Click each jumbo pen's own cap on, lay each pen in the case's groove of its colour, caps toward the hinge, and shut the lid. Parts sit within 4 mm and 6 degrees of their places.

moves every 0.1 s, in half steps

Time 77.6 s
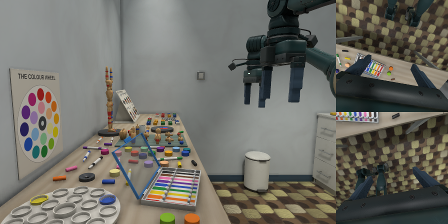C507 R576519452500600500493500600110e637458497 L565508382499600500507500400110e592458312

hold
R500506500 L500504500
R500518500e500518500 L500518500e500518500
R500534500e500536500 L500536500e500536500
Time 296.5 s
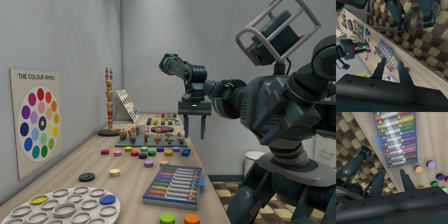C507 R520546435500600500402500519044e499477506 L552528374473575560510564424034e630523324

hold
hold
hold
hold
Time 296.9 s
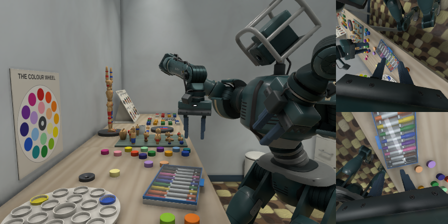C507 R520546435500600500402500519044e499478506 L552528374473575560510564424034e630523324

hold
hold
hold
hold
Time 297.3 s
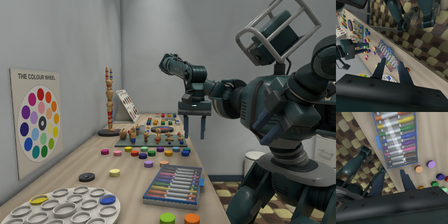C507 R520546435500600500402500520044e499478506 L552528374473575560510564424034e630523324

done
